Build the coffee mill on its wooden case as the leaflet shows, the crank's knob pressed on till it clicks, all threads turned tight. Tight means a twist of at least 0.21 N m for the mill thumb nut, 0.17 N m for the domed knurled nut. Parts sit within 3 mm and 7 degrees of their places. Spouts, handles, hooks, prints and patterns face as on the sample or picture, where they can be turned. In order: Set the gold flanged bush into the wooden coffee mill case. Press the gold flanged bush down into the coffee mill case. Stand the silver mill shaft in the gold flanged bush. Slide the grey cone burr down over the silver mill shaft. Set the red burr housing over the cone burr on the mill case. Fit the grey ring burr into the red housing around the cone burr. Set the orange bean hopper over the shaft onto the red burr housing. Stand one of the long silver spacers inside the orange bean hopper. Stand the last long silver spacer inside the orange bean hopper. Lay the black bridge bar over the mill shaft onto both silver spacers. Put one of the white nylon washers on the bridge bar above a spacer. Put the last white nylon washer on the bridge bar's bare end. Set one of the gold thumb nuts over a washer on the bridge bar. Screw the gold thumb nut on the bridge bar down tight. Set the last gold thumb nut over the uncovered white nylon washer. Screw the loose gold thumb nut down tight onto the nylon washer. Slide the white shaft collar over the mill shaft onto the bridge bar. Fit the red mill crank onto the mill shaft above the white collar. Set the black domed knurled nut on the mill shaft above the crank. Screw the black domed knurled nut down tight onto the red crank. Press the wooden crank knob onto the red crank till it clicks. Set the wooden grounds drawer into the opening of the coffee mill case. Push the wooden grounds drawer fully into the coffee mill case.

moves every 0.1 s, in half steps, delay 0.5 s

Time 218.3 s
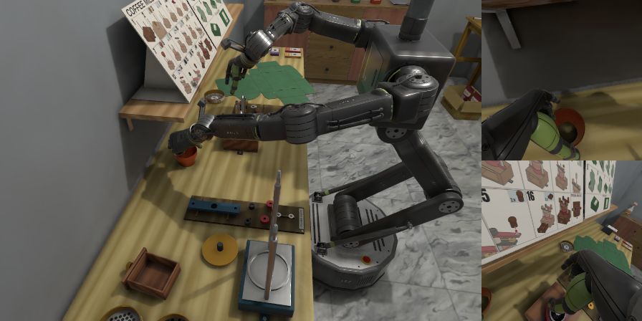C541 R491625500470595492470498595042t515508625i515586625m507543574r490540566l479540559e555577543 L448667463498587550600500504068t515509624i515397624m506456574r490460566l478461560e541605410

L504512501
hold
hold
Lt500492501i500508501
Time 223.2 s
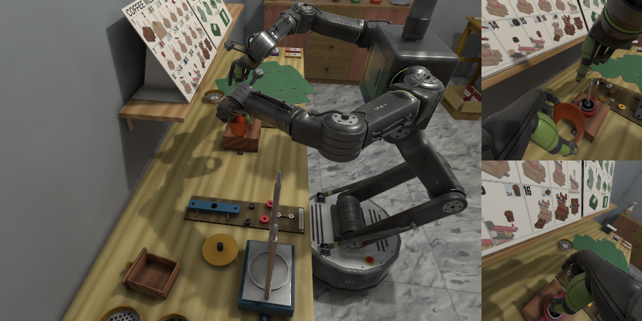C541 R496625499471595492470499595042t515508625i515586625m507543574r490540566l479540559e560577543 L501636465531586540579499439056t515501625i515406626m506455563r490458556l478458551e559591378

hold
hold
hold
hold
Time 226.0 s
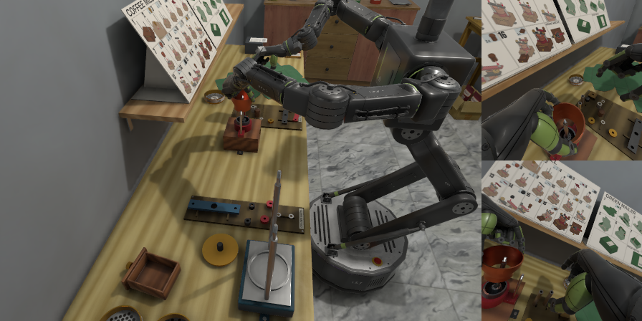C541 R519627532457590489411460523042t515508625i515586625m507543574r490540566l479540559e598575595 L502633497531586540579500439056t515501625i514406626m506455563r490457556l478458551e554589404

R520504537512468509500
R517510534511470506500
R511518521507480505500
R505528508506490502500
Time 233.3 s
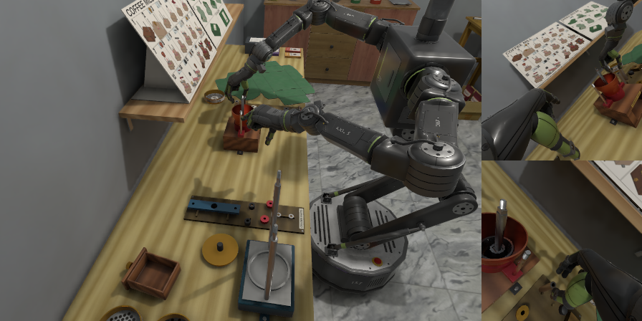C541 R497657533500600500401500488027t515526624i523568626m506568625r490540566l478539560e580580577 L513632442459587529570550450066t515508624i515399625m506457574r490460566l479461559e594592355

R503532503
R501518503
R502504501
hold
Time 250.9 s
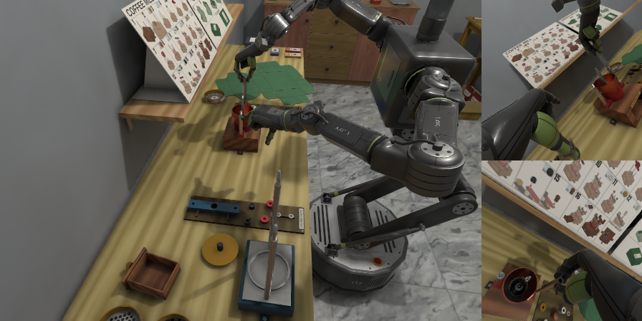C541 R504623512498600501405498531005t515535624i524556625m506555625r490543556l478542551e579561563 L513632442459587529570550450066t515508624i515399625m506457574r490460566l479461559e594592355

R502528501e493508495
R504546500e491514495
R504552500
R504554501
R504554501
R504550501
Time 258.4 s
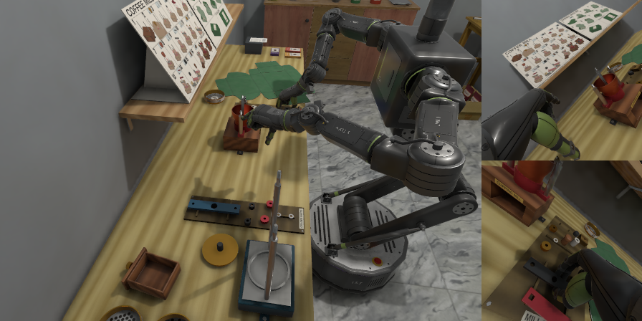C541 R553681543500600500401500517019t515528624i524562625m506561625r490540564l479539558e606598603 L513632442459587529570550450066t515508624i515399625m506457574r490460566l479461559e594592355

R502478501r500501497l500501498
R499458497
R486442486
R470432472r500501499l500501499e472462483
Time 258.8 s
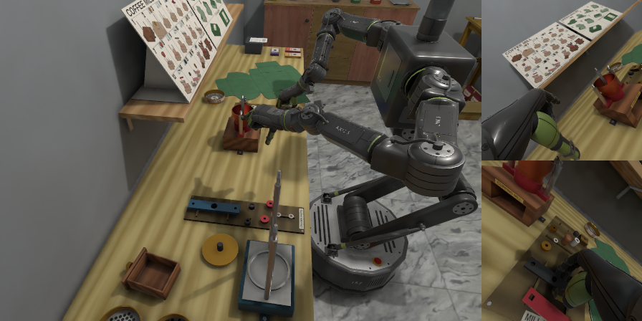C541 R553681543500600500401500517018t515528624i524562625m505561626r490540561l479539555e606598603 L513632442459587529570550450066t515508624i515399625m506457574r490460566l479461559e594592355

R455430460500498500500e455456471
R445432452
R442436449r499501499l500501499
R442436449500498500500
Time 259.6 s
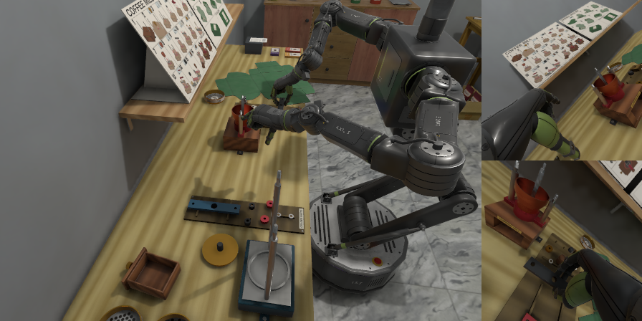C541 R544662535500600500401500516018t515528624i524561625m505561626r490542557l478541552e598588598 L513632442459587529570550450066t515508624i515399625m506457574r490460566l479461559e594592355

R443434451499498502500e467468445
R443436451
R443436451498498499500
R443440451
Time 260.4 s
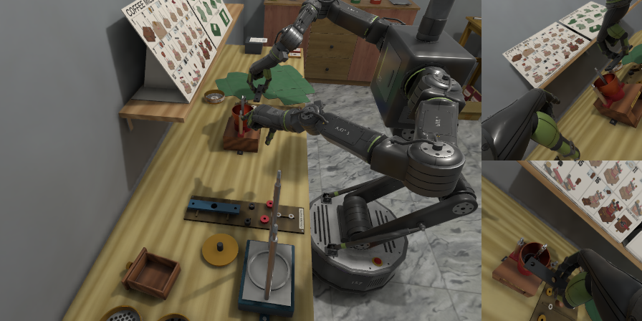C541 R517634512500600501401500514018t515528624i524561625m505561626r490542556l478542551e580573576 L513632442459587529570550450066t515508624i515399625m506457574r490460566l479461559e594592355

R499518502
R503504503
hold
hold
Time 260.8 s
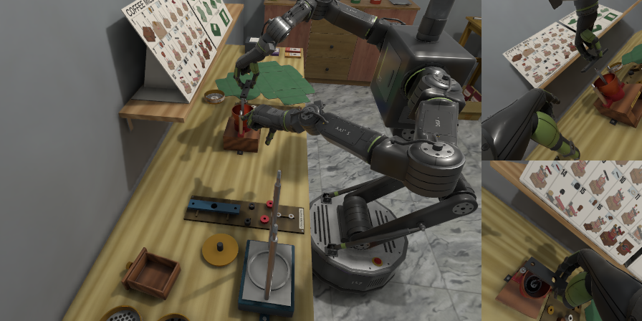C541 R505625501501600500401501513018t515528624i524561625m505561626r490542556l478542551e574572563 L513632442459587529571550450066t515508624i515399625m506457574r490460566l479461559e594592355

R502498501
hold
hold
R503498503
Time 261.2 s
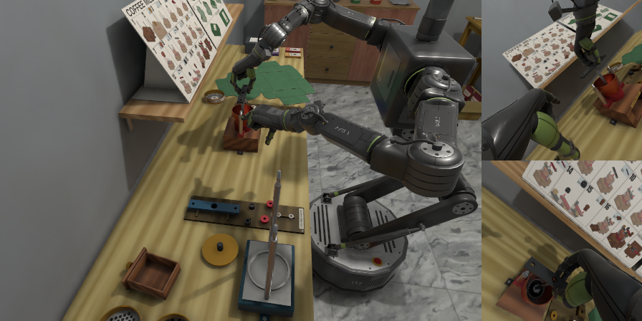C541 R503629500500600500401500513018t515528624i524561625m505561626r490542556l478542551e573574561 L513632442459587529570550450066t515508624i515399625m506457574r490460566l479461559e594592355

hold
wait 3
R500500504500498500500
R500500506500496500500
R502502507
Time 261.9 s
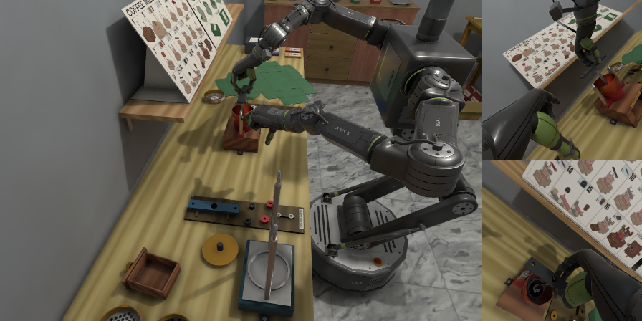C541 R503629500500600500401500513018t515528624i524561625m505561626r490542556l478542551e573574561 L513632442459587529570550450066t515508624i515399625m506457574r490460566l479461559e594592355

R502502505500498500500
R500504504e501496498
R501506503
R502506501
R504508501
R503508503
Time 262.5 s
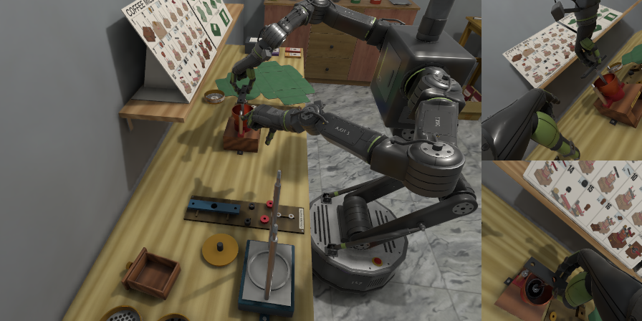C541 R503630501500600500401500511018t515528624i524561625m505561626r490542556l478542551e573575562 L513632442459587529570550450066t515508624i515399625m506457574r490460566l479461559e594592355

R501508503
R502508501
R504508501t502528489i497487495m500486493r500501500
R504508501
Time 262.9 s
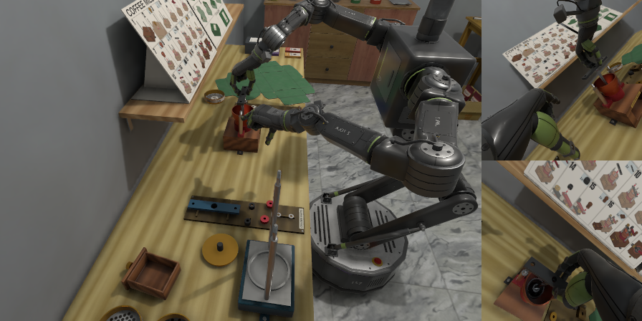C541 R503632501500600500401500510018t515528624i524561625m505561626r490542556l478542551e573574562 L513632442459587529570550450066t515508624i515399625m506457574r490460566l479461559e594592355

R501506503
R502506501
R504510501
R501498503
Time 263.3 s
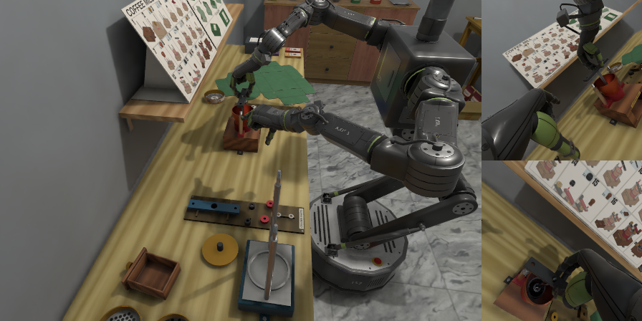C541 R503634501500600500401500510018t515528624i524561625m505561626r490542556l478542551e573576562 L513632442459587529570550450066t515508624i515399625m506457574r490460566l479461559e594592355

R501494503
hold
hold
hold
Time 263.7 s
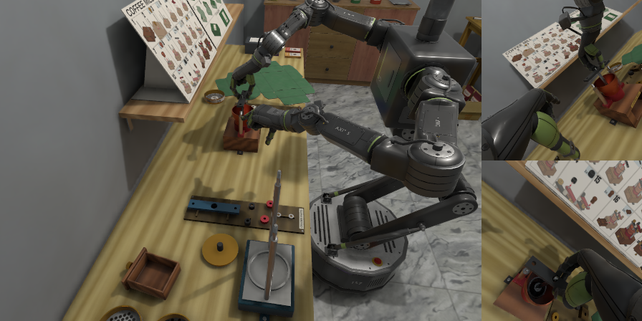C541 R503636501500600500401500510018t515528624i523561625m506561625r490543556l478542551e573577562 L513632442459587529570550450066t515508624i515399625m506457574r490460566l479461559e594592355

hold
R504496501
R504494501
hold
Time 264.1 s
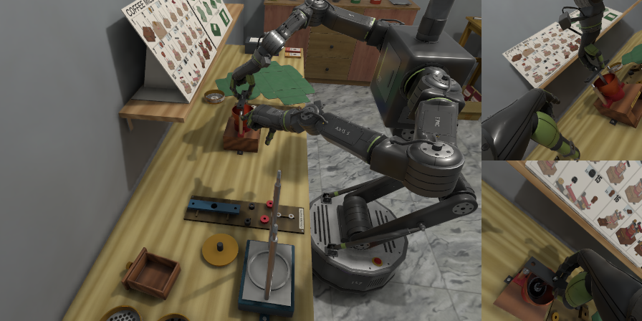C541 R503636501500600500401500510018t515528624i523561625m506561625r490543556l478542551e573577562 L513632442459587529570550450066t515508624i515399625m506457574r490460566l479461559e594592355

hold
R501496503
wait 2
R502498501500498500500
R501498503502498501500
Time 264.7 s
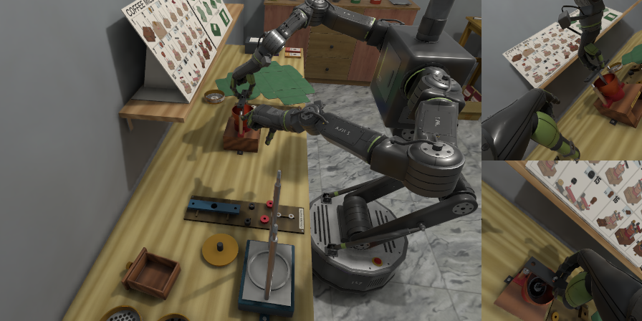C541 R503635501500600500401500510018t515528624i523561625m506561625r490543556l478542551e573576562 L513632442459587529570550450066t515508624i515399625m506457574r490460566l479461559e594592355

R501502503
R502504501
R502506501
R504508501
R504508501
R504506501
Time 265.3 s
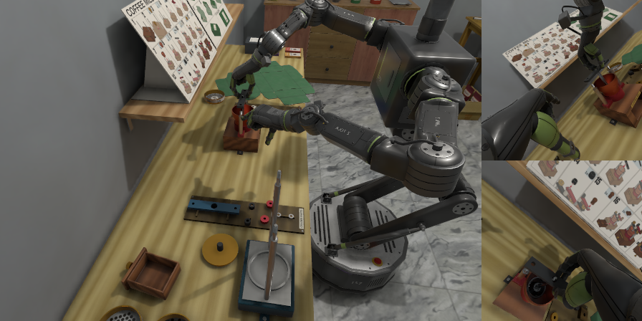C541 R503635501500600501400500509018t515528624i523561625m506561625r490543556l478542551e573576562 L513632442459587529570550450066t515508624i515399625m506457574r490460566l479461559e594592355

R504506501t501528490i499488496
R504508501
R502508501
R501506503
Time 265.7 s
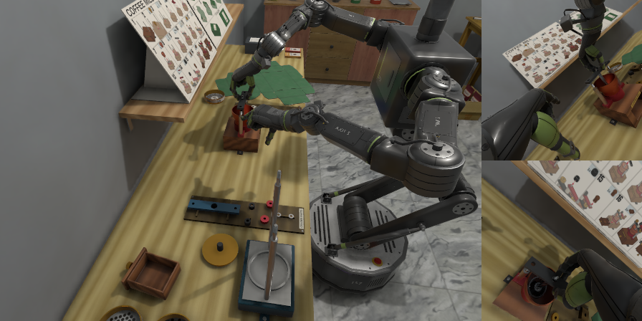C541 R503637501500600501400500509018t515528624i523561625m506561625r490543556l478542551e572577562 L513632442459587529570550450066t515508624i515399625m506457574r490460566l479461559e594592355

hold
hold
hold
R502498501
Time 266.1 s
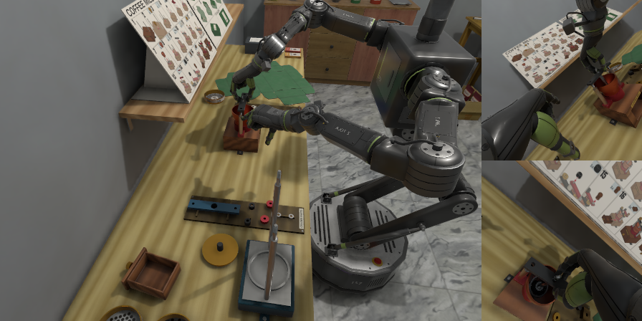C541 R503639501500600501400500509018t514528624i523561625m506561625r490543556l478542551e572578562 L513632442459587529570550450066t515508624i515399625m506457574r490460566l479461559e594592355

R502502501497500501500
R504506501
R503506503498500499500
R501506503498500499500
R502506501
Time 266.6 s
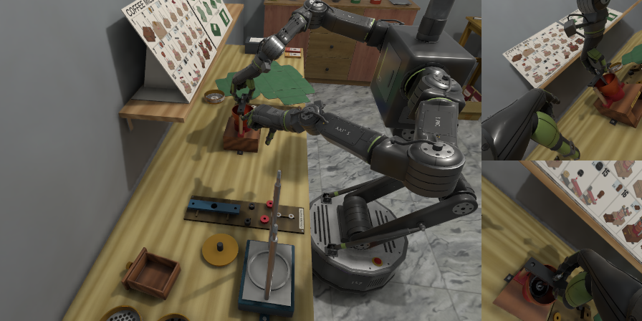C541 R503640501500600501400500509018t514528624i523561625m506561625r490543556l478542551e572579562 L513632442459587529570550450066t515508624i515399625m506457574r490460566l479461559e594592355

R504508501
R504508501
R501506503
R502502501
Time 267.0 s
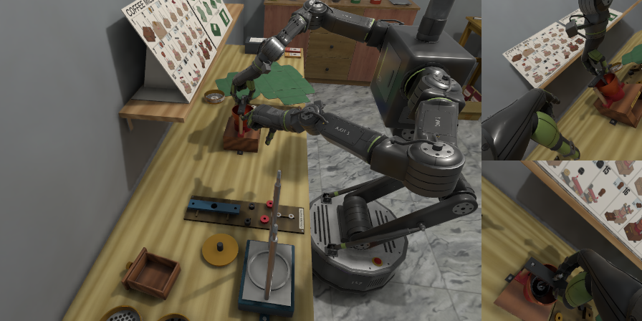C541 R503641501500600500400500509018t514528624i523561625m506561625r490543556l478542551e572580562 L513632442459587529570550450066t515508624i515399625m506457574r490460566l479461559e594592355

hold
hold
R502498501
R502500501t502521493i498490497m500489495
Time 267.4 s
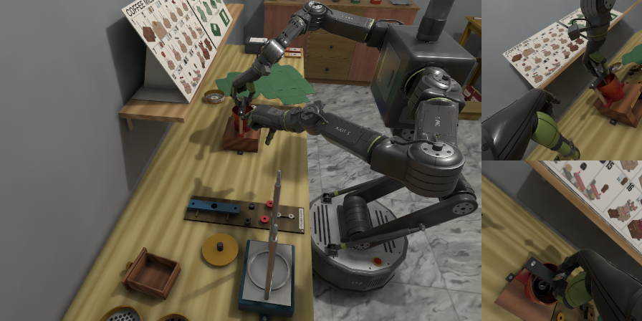C541 R503643501500600499400500509018t514528624i523561625m506561625r490543556l478542551e572581563 L513632442459587529570550450066t515508624i515399625m506457574r490460566l479461559e594592355

R502500501t500507498i499497499m500496498
R502500501t500499500i500501500m500501500
Rt500497500i501503500m499503500
Rt500496500i500505500m500505500
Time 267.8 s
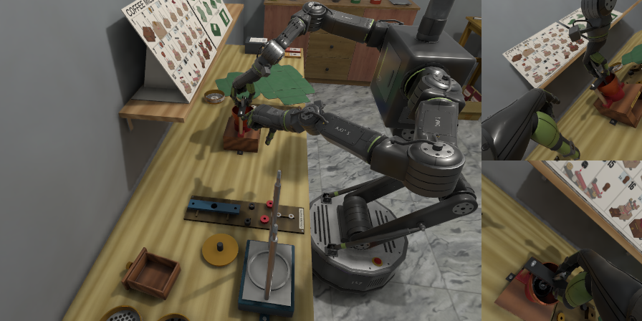C541 R503644501500600500400500509018t514528624i523561625m506561625r490543556l478542551e572582562 L513632442459587529570550450066t515508624i515399625m506457574r490460566l479461559e594592355

Rt500495500i500507500m500508500r500498504l501498503
Rt500498500i500505500m500506500r500499504l501497505
Rt501501500m500503500r500498507l500499503
Rl500499505
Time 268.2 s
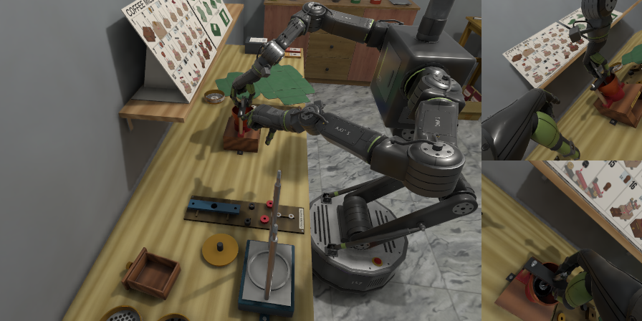C541 R503645501500600499400500509021t514526624i523562625m506562625r490543556l478542551e572582562 L513632442459587529570550450066t515508624i515399625m506457574r490460566l479461559e594592355

Rr500499505
Rr500500502l501499504
Rr500500502
hold
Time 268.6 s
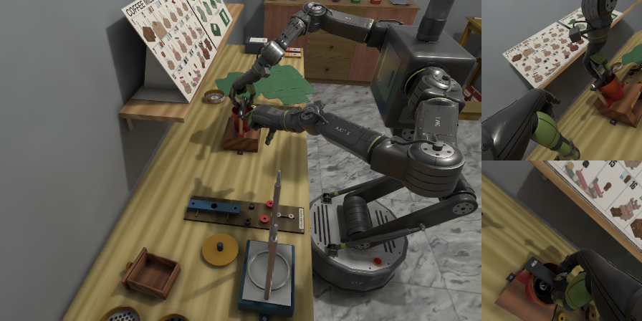C541 R503645501500600499400500509032t514522624i523569625m506570625r490541559l478540554e572582562 L513632442459587529570550450066t515508624i515399625m506457574r490460566l479461559e594592355

hold
Lt500501500i501499500
Lt500502499i501498499
Lt500503499i501497499
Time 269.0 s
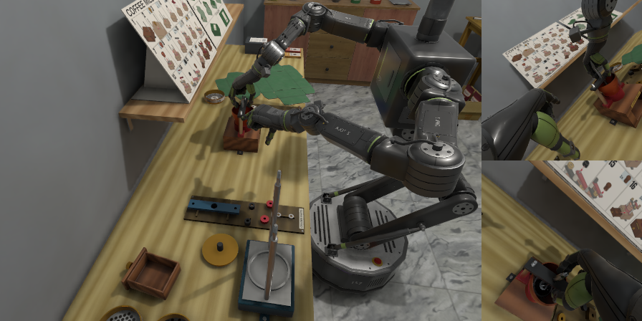C541 R503645501500600499400500509031t515524624i523570625m506570625r490540565l478539559e572582562 L513632442459587529570550450066t515508624i515399625m506457574r490460566l479461559e594592355

Lt500503499i500497499
hold
hold
hold
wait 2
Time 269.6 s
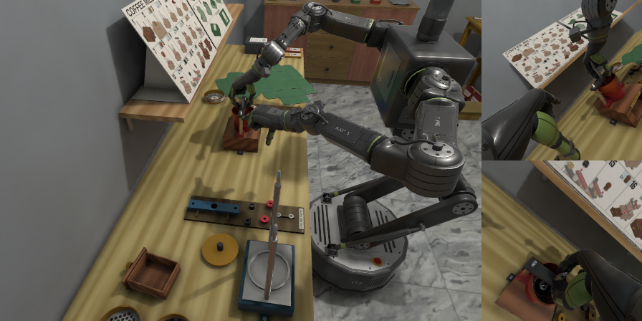C541 R503645501500600499400500509031t515524624i523570625m506570625r490540566l479539560e572582562 L513632442459587529570550450068t515510624i516399625m506457574r490460566l479461559e594592355

R504474501 L513496524499496497500t500490501i500505501
R504448501e505468498 L524496550496492494500t500484500i500512501
R502422505 L534498575495488492500t500485498i500512501
R507412511499498502500 L541496590493484491500t500488492i500509498
R521434540498490512500 L545496598493482489500t501487484i500510489e407490572
R538466570498482523500 L545496602493482489500i500512482e401484594
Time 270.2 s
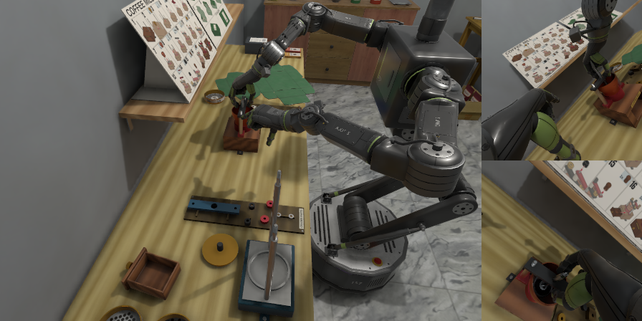C541 R503645501500600499400500509031t515524624i523570625m506570625r490540566l479539560e572582562 L513632442459587529570550450072t515512623i515395624m506457574r490460566l479461559e594592355

R547488588497480526500 L545496602492482488500t501489491i501510485e405482614
R551502592497478526500 L547500603492482488500t500490497i501509493e412488628
R552500590498476529500 L539502602492482488500t501489499i502510499e425484639
R551506587498476529500 L532516599492480488500t500497500i500501500e441492649
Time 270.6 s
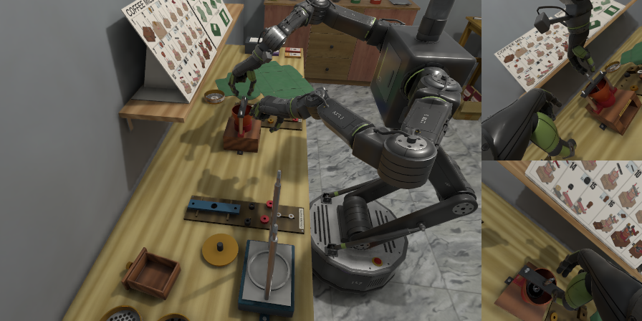C541 R503630502499600499400499509031t515524624i523570625m506570625r490540566l479539560e574574564 L520632456462590522578544455046t516494621i515410625m506457574r490460566l479461559e582592362

R550506589497478526500 L523526600492480488500t500500499i500502499m500500499r500500499
R550506589497478526500 L513536598492480486500t500498500i500505500m500500501r500500501
R548510584497478525500 L500548592492480486500t500503499i501505499m500499500r500500501
R543514574498480523500 L490558586492482488500t500499500i500504500m500500501e498528614
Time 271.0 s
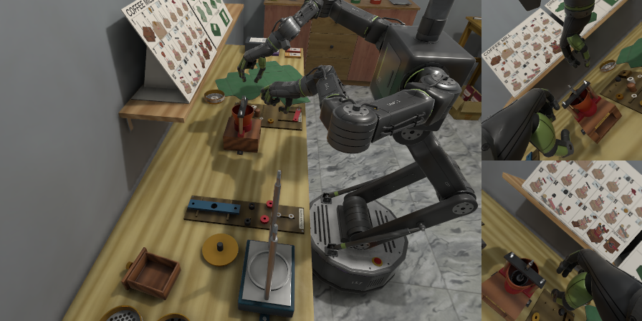C541 R512626519481598495402481494031t515524624i523570625m506570625r490540566l479539560e589575587 L530632479468594514587535464024t517479607i516425608m506457574r490460566l479461559e561589387

R528522546499488515500 L480566578493482489500t500499499
R514528520500494506500 L471570572495482490500t500495499i500504499m500500498r500500498l500499499e517558592
R503520503 L466572569495484490500t500501500i500501500m500500499r500500499l500500501e528582587
L465572566495484490500t500498500i500504499m500500499r500500499l500500499e538578589
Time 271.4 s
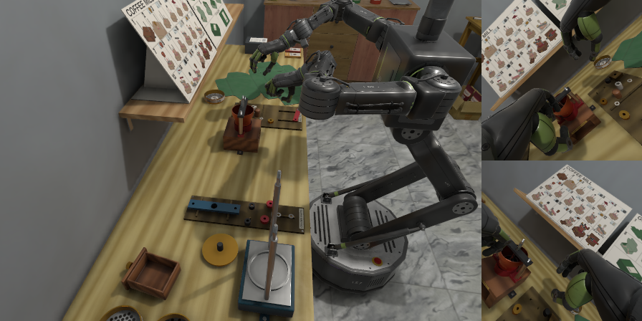C541 R522627538462592488411461478031t515524624i523570625m506570625r490540566l479539560e614585607 L535638501477597504594523476016t517475606i517430608m506457574r490460565l479461559e551590418

L469574561495484490500t500500501i500501500m500500501r500500501l500500501
L474570554496486492500t500496499i500503499m500500499r500500499l500500499
L483558534t500500501i499498501m500500501r500500501l500500501
L493542514500498500500e528536529
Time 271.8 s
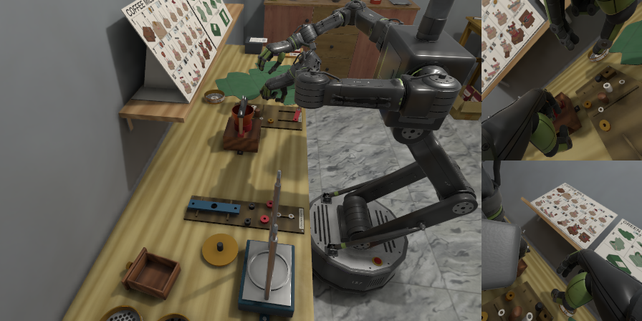C541 R528632549453587482419450469031t515524624i523570625m506570625r490540566l479539560e630591612 L531653519487599495599513490013t517473606i517435607m506457574r490460566l479461559e553600442

L496522500t500501501e515528510
Li500499500
hold
hold
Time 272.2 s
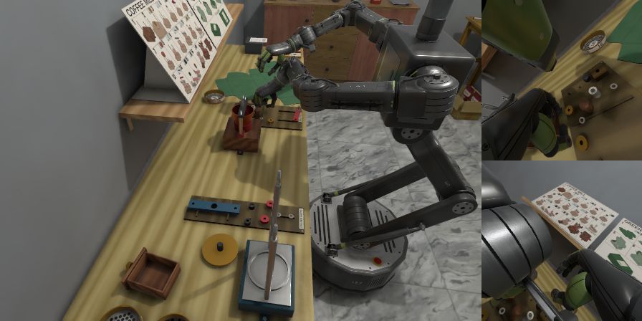C541 R528633549454587482419450469031t515524624i523570625m506570625r490540566l479539560e630592612 L524669533497599490600503502010t517471606i518437607m506457573r490460565l478461559e562612462

hold
hold
L500496496
R500496496
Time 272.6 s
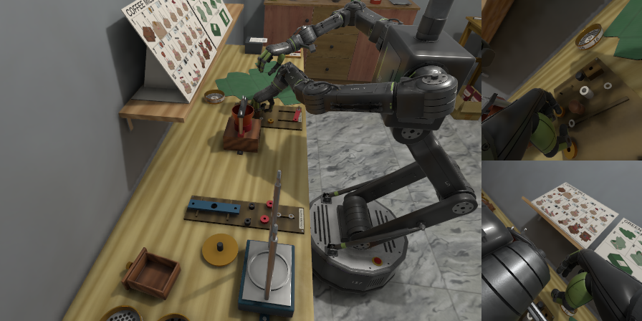C541 R528633549454587482419450469031t515524624i523570625m506570625r490540566l479539560e630592612 L523676534497599489600503503011t517472607i517435608m506457574r490460566l478461560e566617465

hold
L501498496
hold
hold
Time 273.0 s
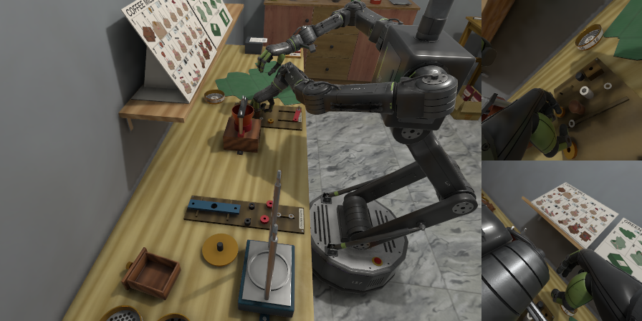C541 R528633549454587482419450469031t515524624i523570625m506570625r490540566l479539560e630592612 L523676535497599489600503503011t517472607i518435608m506457574r490460566l478461560e566617465

L503516497
L503534497
L503540497
L503534499
L504518500
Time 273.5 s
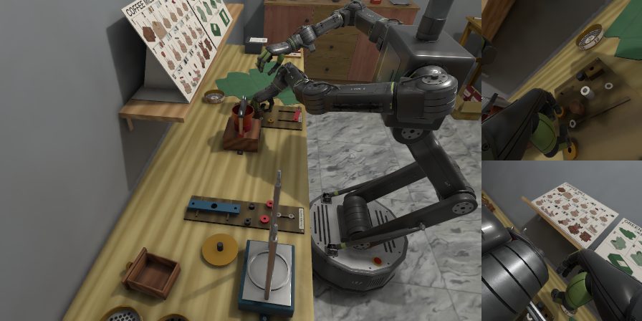C541 R527633549454587482419450469031t515524624i523570625m506570625r490540566l479539560e629592612 L523675534497599489600503503011t517472607i518435608m506457574r490460566l478461560e565617465

hold
hold
Lt500495500i500505500
hold
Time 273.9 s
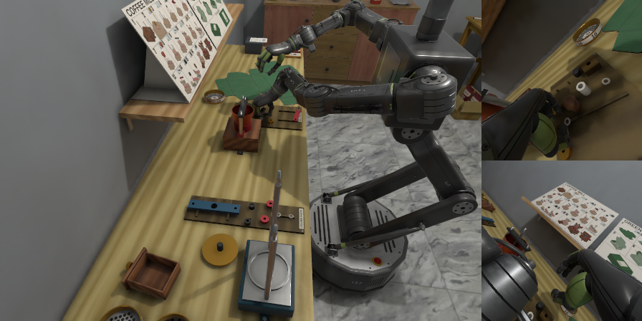C541 R527633549454587482419450469031t515524624i523570625m506570625r490540566l479539560e629592612 L523682534497599489600503503011t517472607i518435608m506457574r490460566l478461560e567621465

Li501505500
Li501505500
Lt500499500i500505500
Lt501502499i500501499
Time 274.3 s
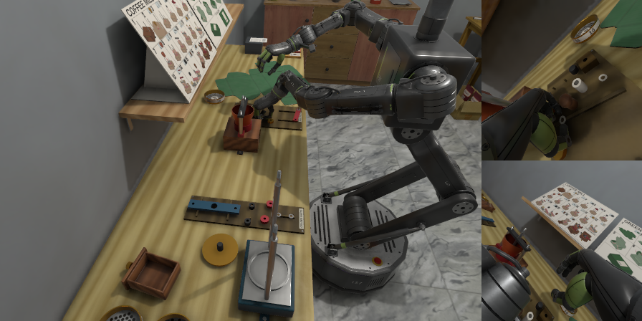C541 R527633549454587482419450469031t515524624i523570625m506570625r490540566l479539560e629592612 L523684534497599489600503503011t517472607i518435608m506457574r490460566l478461560e568622466

Lt501499498i500502498m500500499r500500498l501500499
Lt501498498m500500497r500500497l501500497
Lt500496499i501504499r500500497
Lt500497499m500500497r500500497l501500497
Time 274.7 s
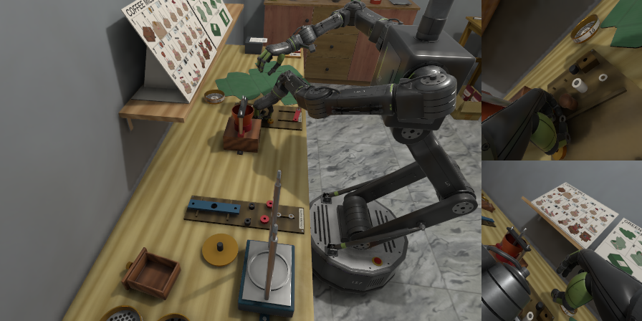C541 R527633549454587482419450469031t515524624i523570625m506570625r490540566l479539560e629592612 L523684534497599489600503503004t517467607i518440608m506457574r490460566l478461560e568622466

Lm500500497r500500497
Lm500500497r500500497l500500498
Lm500500497r500500497l500500498
hold
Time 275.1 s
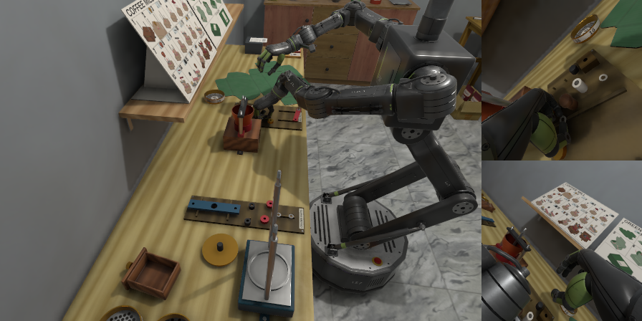C541 R527633549454587482419450469031t515524624i523570625m506570625r490540566l479539560e629592612 L523684534497599489600503503003t518467606i518442607m506457572r490460564l479461558e568622466

L501492498m500500497r500499498l500499498
L501486498
L501480498
R503498497 L501474496m500499499r499499499l500499499
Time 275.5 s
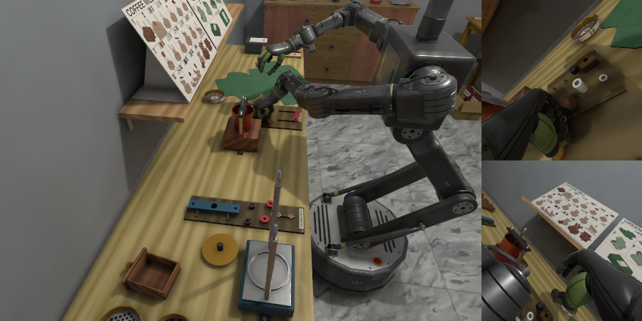C541 R527633549454587482419450469031t515524624i523570625m506570625r490540566l479539560e629592612 L523684534497599489600503503003t518467606i519442608m506457569r490460561l479461555e568622466

L502458490
L504444478
L505432457e464470455
L510426440e459466438
